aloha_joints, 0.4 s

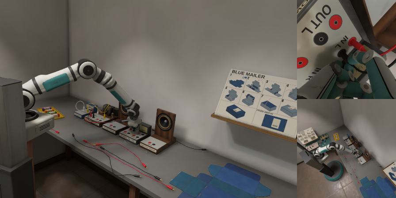R joints 43 59 77 57 37 -67, 663 -395 72, 58 15 -80, 78 -41 48, 22, tips 0 24 109, 13 -1 143, -16 -18 81, -1 9 143, -16 -5 147. Torso joints 704. Base. Camera -771 -934 787, 91 29 -30, 33 -94 9
[0.756, 1.029, 1.352, 0.998, 0.639, -1.170, 0.14, 0.000, 0.024, 0.109, 0.013, -0.001, 0.143, -0.016, -0.018, 0.081, -0.001, 0.009, 0.143, -0.016, -0.005, 0.147, 0.704, 0.000, 0.000, 0.000]

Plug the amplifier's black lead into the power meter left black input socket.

[0.755, 1.049, 1.349, 1.001, 0.630, -1.178, 0.13, 0.000, 0.028, 0.100, 0.000, 0.001, 0.136, -0.012, -0.017, 0.093, 0.003, -0.003, 0.136, -0.015, -0.005, 0.147, 0.703, 0.000, 0.000, 0.000]
